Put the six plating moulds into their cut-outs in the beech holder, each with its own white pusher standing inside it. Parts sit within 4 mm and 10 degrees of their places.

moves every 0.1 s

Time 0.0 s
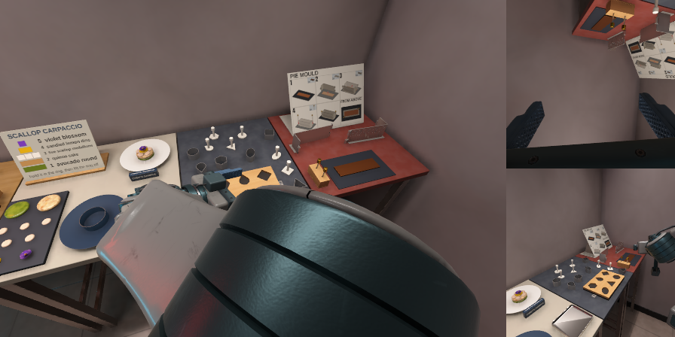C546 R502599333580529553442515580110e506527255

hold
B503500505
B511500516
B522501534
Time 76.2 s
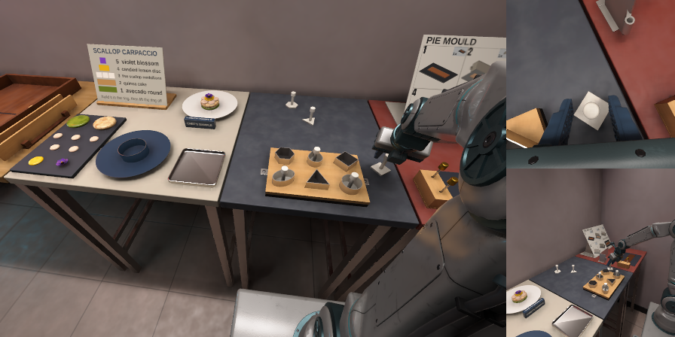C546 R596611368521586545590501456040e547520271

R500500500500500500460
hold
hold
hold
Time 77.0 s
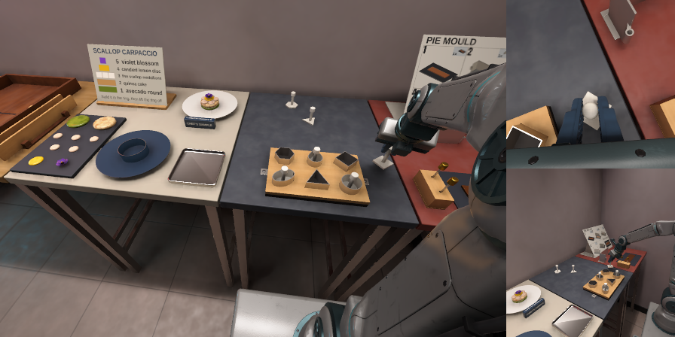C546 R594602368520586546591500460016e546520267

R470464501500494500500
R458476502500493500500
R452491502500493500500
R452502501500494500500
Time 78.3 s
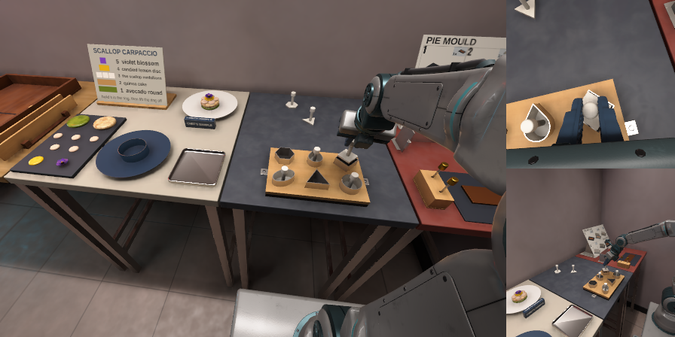C546 R568599368513586548596501472016e543520257

R501506499
R500506499
R500512500
R500519500
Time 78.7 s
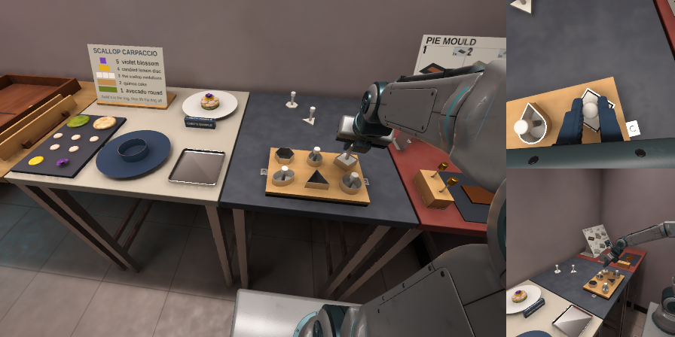C546 R568603368513586548596501472016e544520259

R500519500
R500515500
R500508500
R500503500
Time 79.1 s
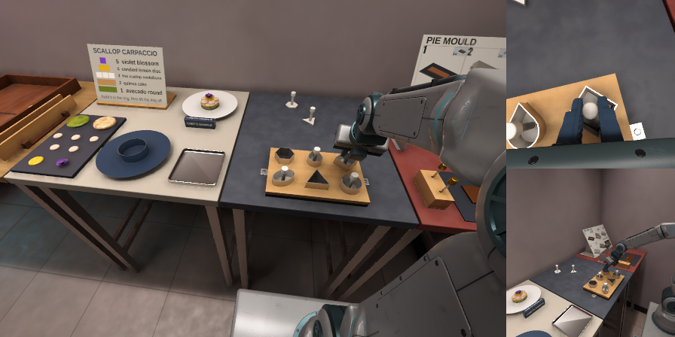C546 R568608368513586549596501472016e544520261

hold
hold
R500501500500500500511
hold
hold
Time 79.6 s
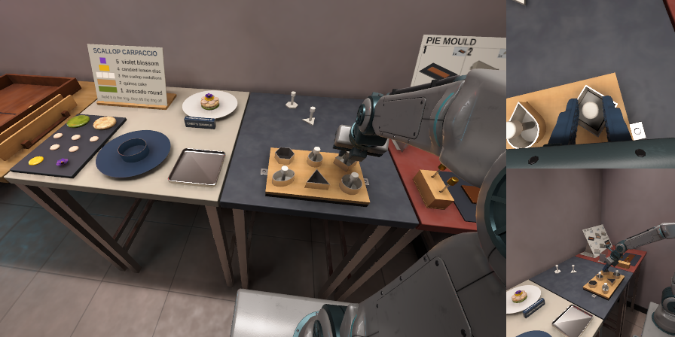C546 R568608368513586549596501472027e544520261

hold
R500497500
R500487500
R499475503500499500513
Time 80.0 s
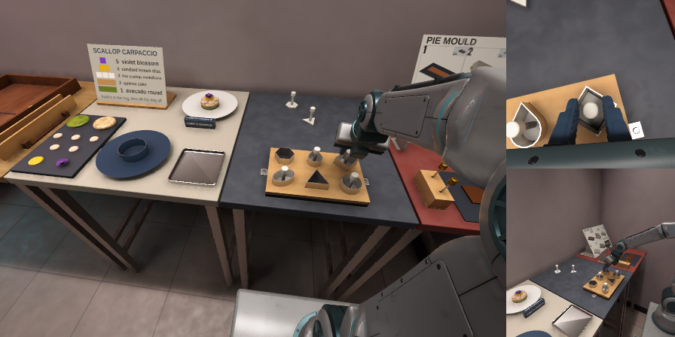C546 R568605368513586549596501472027e544520260

R494470517501497500500
R489474534501496500500
R484484546500495500500
R483493550500494500500
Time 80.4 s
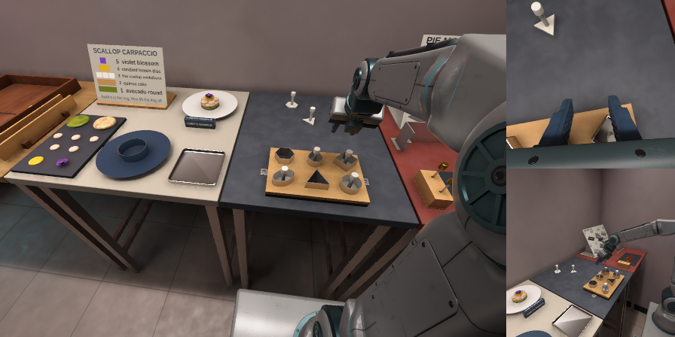C546 R563596382510586550598501478040e544520267

R482498552501494500500
R482500552502494500500
R482500552502494499500
R482500552501494499500
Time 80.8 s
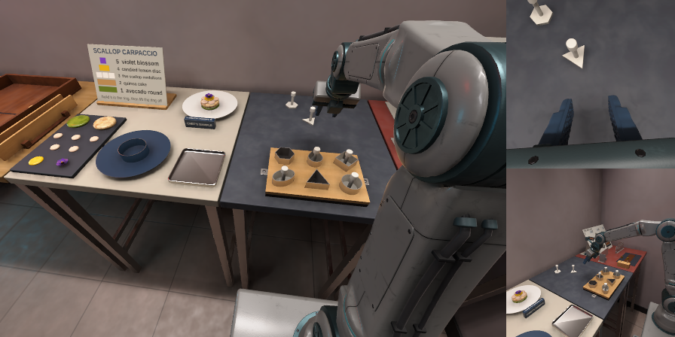C546 R555596404506586551599500487040e544523286

R482499552501494500500
R482499552502494500500
R482499551502494500500
R481500552501494500500
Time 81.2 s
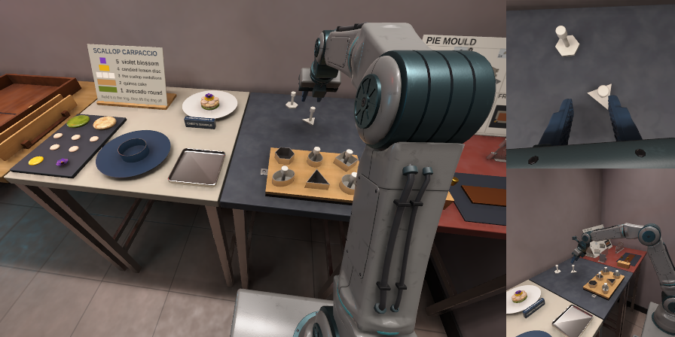C546 R548595425502585553600501495040e544530304

R483501552501494500500
R483504551502494500500
R485509547502494500500
R488514542502495500500
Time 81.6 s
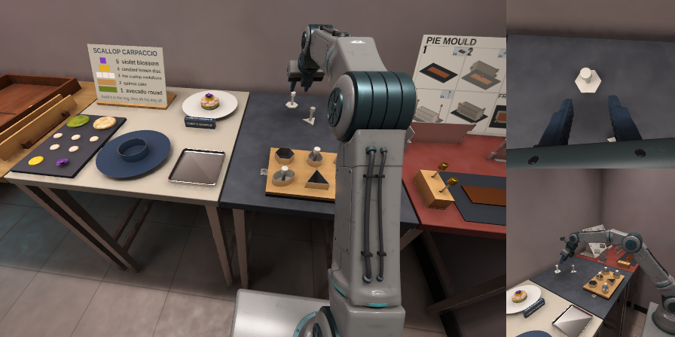C546 R541598445497584553600500504040e543543323

R493516531501496500500
R496514519
R499508509501499500500
hold
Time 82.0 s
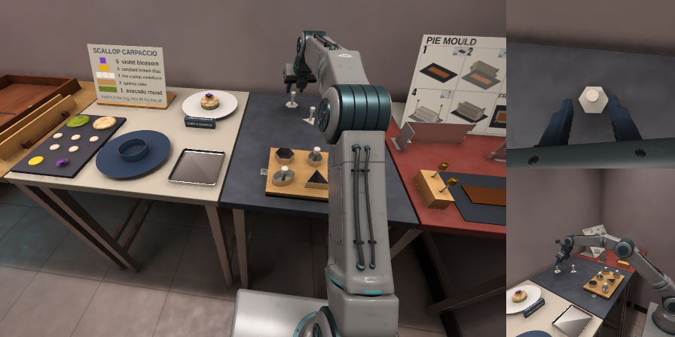C546 R539603452496584554600500507040e543553332

hold
hold
hold
R500509505
R500517511
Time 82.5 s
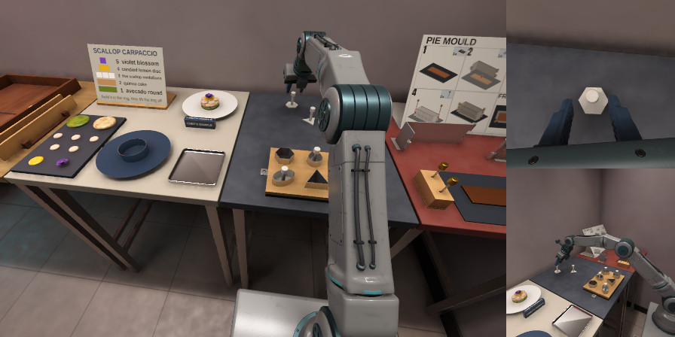C546 R539604453496584554600500507040e543553333

R500519512
R501513509
R501508505
R501506504
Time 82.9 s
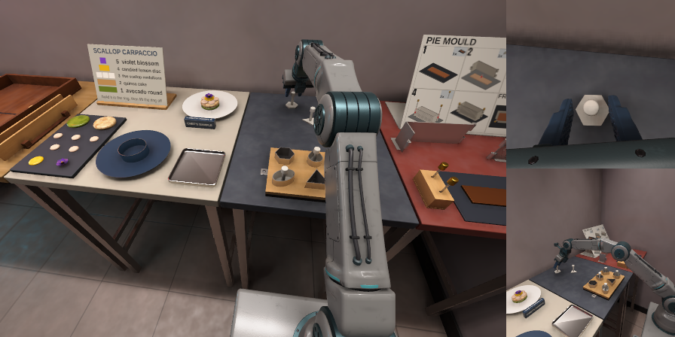C546 R539610457496584554600500507040e543558337

R500503502
hold
hold
R500500500500500500460
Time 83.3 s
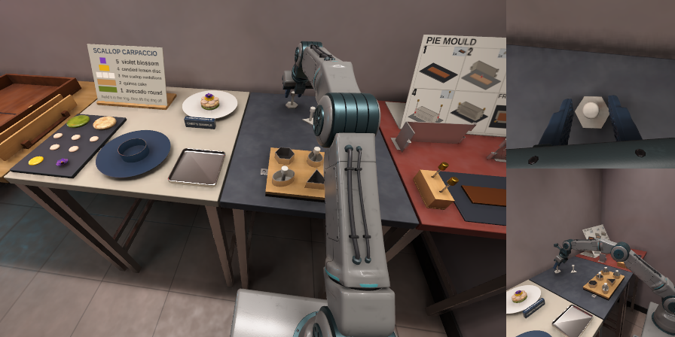C546 R539611457496584554600500507040e543559337

hold
hold
hold
R500493500
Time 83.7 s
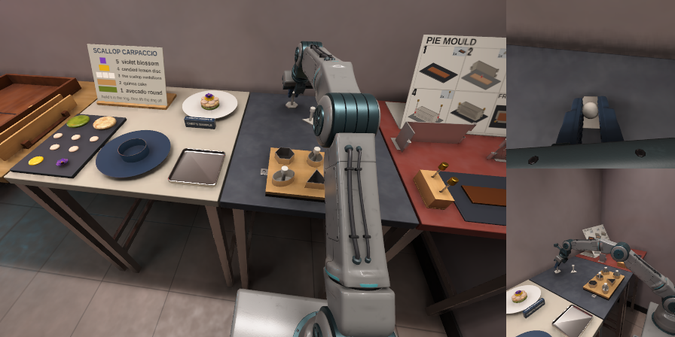C546 R539611458496584554600501507016e543559337

R500480499
R499467492500501500500
R497460482
R494464469500502500500
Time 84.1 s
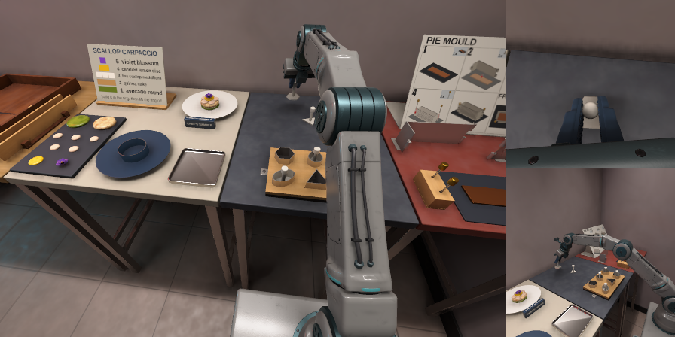C546 R539598453496584554600501506016e543555334

R492476457
R490489449500501500500e490455450
R490497446500501500500e491460449
R490500446499502500500
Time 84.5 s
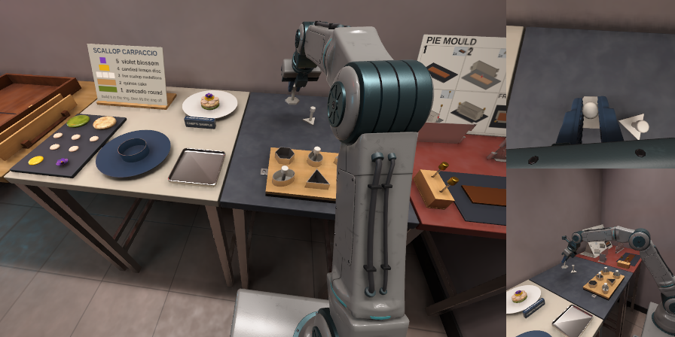C546 R535593435497583555600501504016e540537315

R490500446
R489500447499501500500
R489500447500501500500
R490500447499502500500
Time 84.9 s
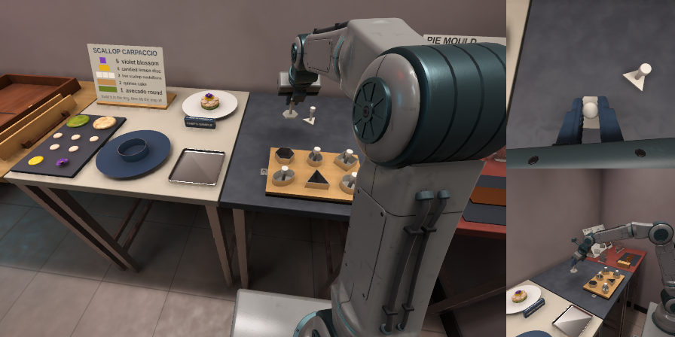C546 R531593413499583555600500502016e538526294

R490500446
R490500447499501500500
R490501447500501500500
R490502449500502500500
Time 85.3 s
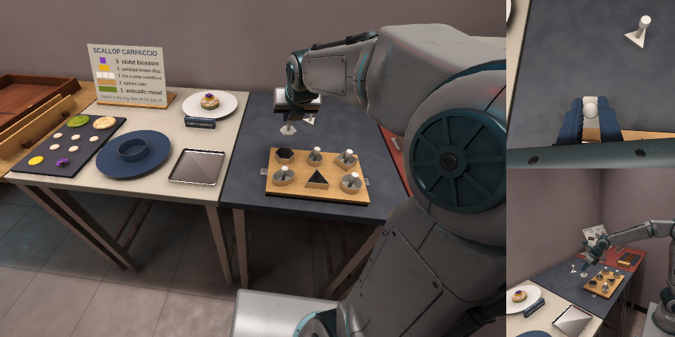C546 R526593388500583555600500500016e540521274

R491505452
R492509462499501500500
R495513475
R497512488
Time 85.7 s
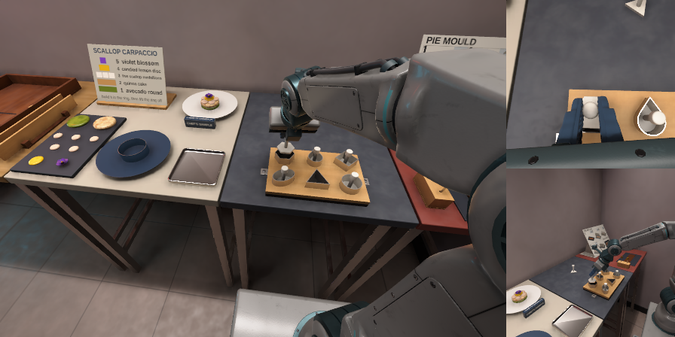C546 R524597374501584555600500498016e543520261

R499506496
hold
R500500500
hold
R500501500
R500503500
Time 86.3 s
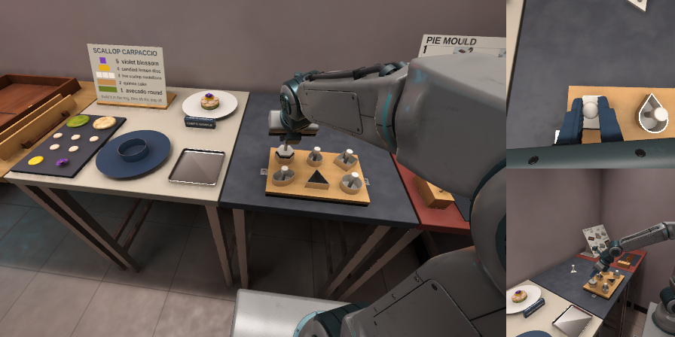C546 R524598374501584555600500498016e543520261

R500504500500500501500
R500505500
R500509500
R500516500
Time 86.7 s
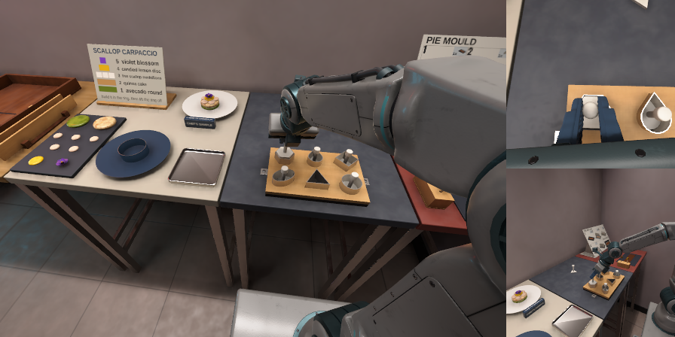C546 R524600374500584555600501498016e542520261

R500519500
R500517500
R500511500
hold
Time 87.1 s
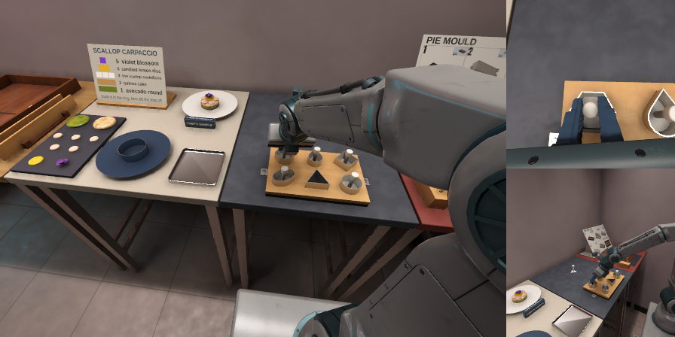C546 R523607374500584555600501498016e542520264

hold
hold
R500500500500500500511
hold
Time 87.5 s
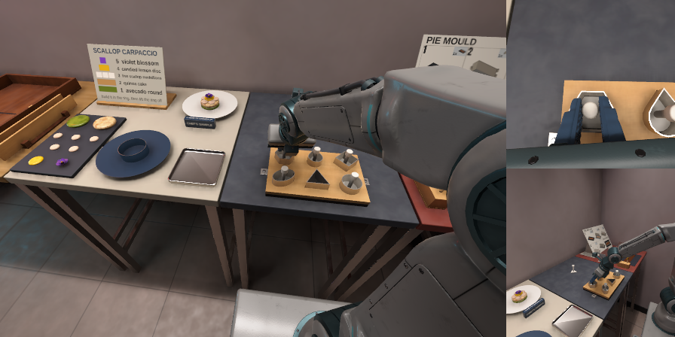C546 R523607374500584555600501498027e542520264

hold
hold
R501498500
R501486501
R503473504500501500513
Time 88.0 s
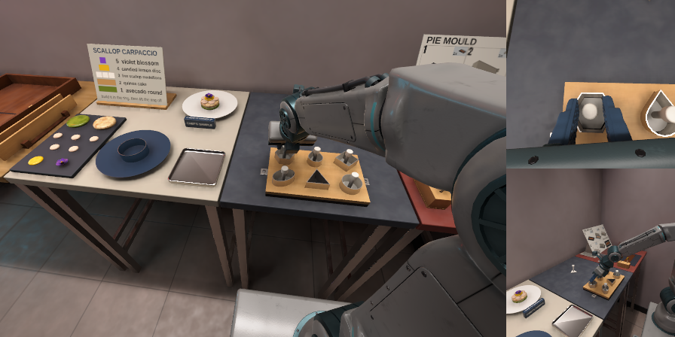C546 R524604374500584555600501498027e542520263

R510469517499504500500
R519475533499508500500
R526486545499509500500
R528494548500509499500
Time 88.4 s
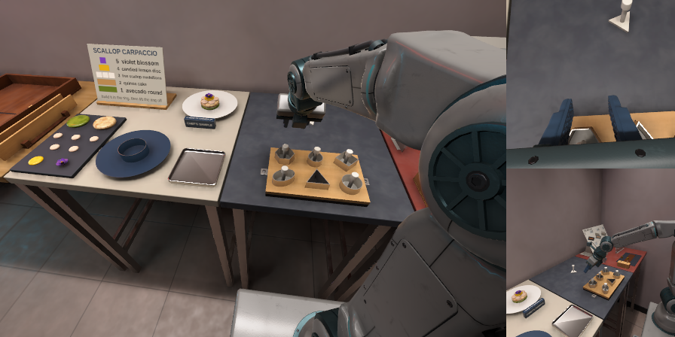C546 R532595388506585553599501488040e541520270

R529499549500509499500
R529500550500510500500
R529501549500510500500
R528503548500509500500
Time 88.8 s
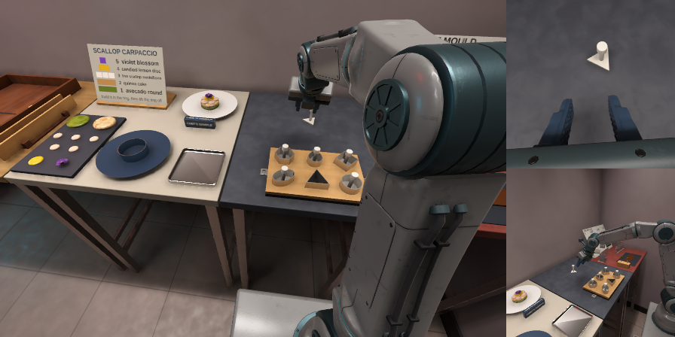C546 R543595408513585551597500475040e539524290

R526509546500508500500
R523514541501508500500
R516516530501506499500
R509515518501504499500
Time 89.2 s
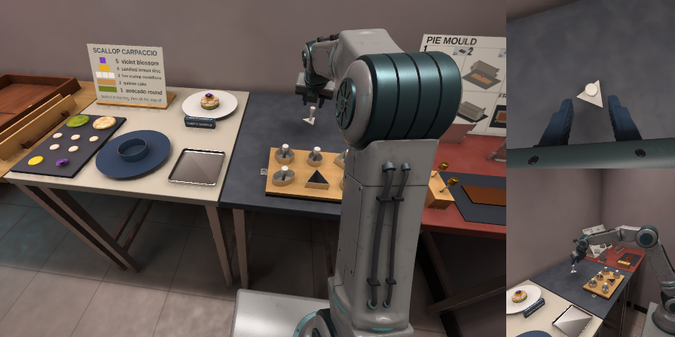C546 R552601423518585549594500465040e539532307

R504509508
hold
hold
hold
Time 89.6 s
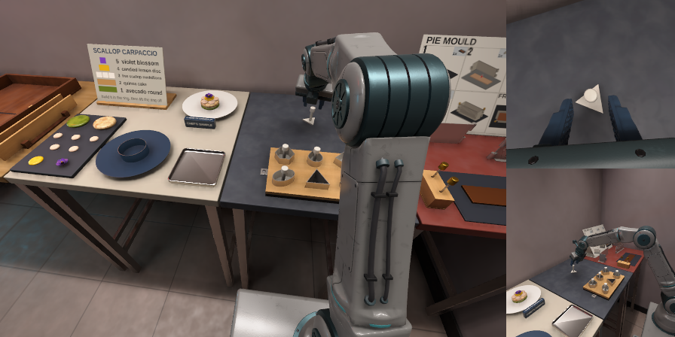C546 R552603425519585550593500464040e539533309

R502509505
R504517510
R504519512
R503514509
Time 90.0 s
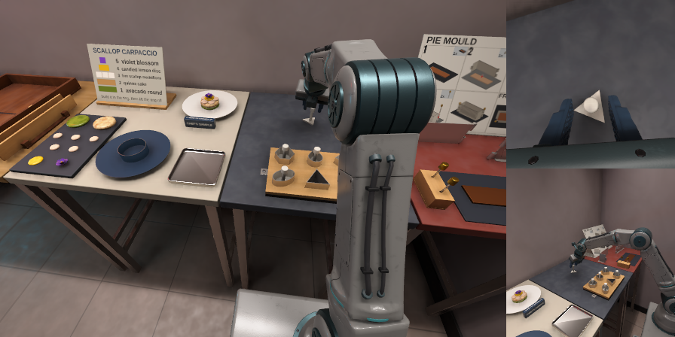C546 R553608428519585550593500464040e539536313

R502509505
R502506503
hold
hold
R500500500500500500460
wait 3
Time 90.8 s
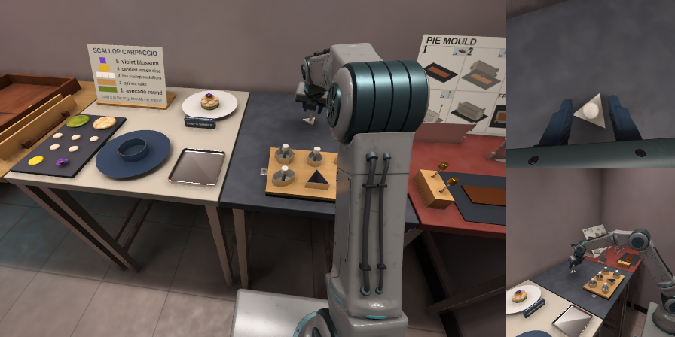C546 R554611429519585550593500464040e539537315

hold
hold
hold
hold
R500497500
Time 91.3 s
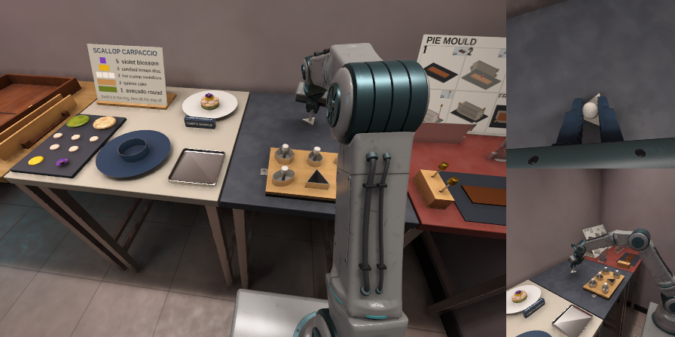C546 R554611429519585550593500464016e539537315

R500486500500498500500
R499471499500496500500
R499457495500493500500
R497451488500490500500
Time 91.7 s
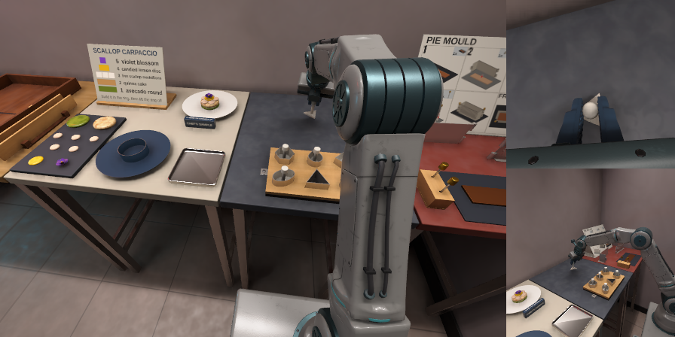C546 R554600429516585551595500469016e541535312

R496458473500489500500
R493470458500489501500
R492484448499489501500
R492494445499489500500
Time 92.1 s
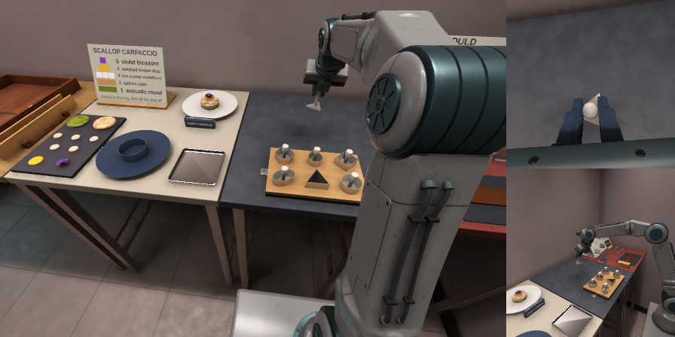C546 R551587414508584553599501485016e544526295

R492500444499489500500
R492501443499489500500
R491501443499489500500
R491501443499489500500
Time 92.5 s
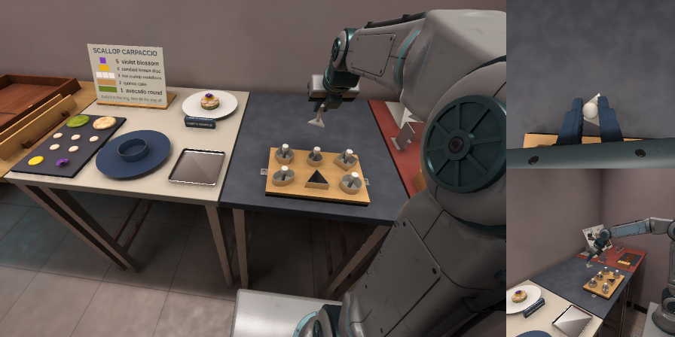C546 R548587390500585553600500501016e543520272

R492501443499489500500
R492500443499489500500
R492501443499489500500
R491504444499488500500
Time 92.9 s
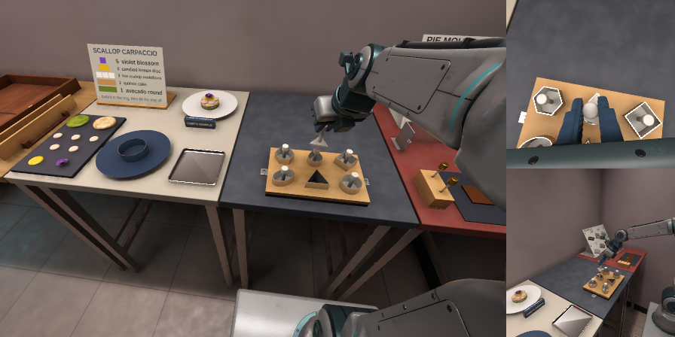C546 R545587367492585553599500516016e542520250

R493514450499489501500
R494523459499490501500
R496526474499493500500
R498522488500495500500
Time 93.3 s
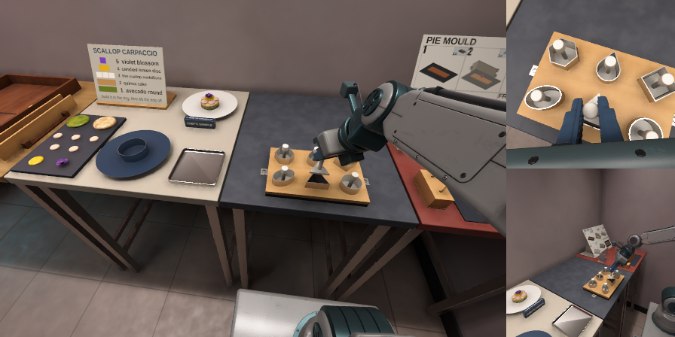C546 R542593351484585551596500529016e543523235

R499514497
hold
hold
hold
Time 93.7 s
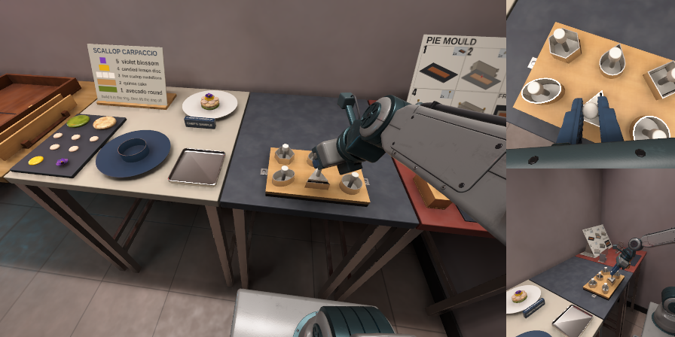C546 R542598349483585550595500532016e543523235

R501501501499500500500
R502503501
R502505501
R501507500
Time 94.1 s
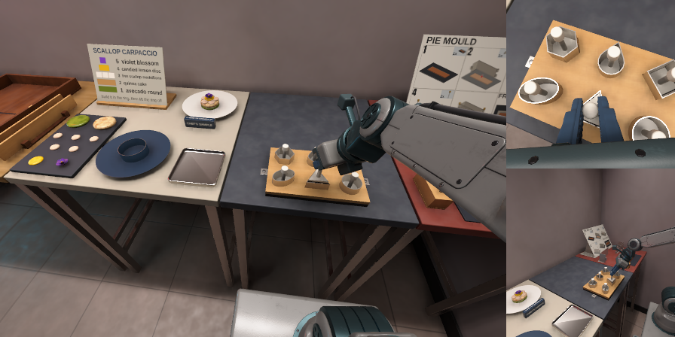C546 R542599349483585550595501532016e544523236

R500513499500500499500
R500518500
R499518500
R500514500
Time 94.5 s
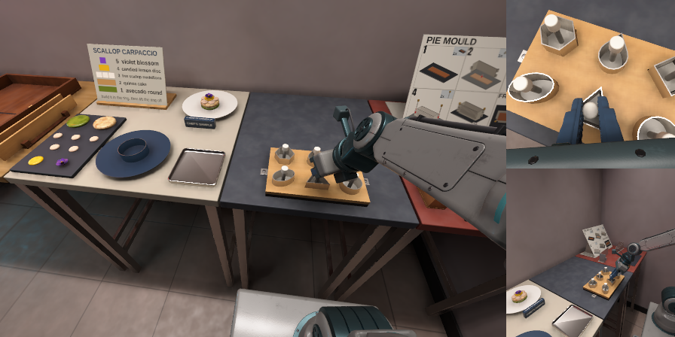C546 R542606349483585550595500532016e544522238

R500508500
hold
R500500500
hold
R500500500500500500511
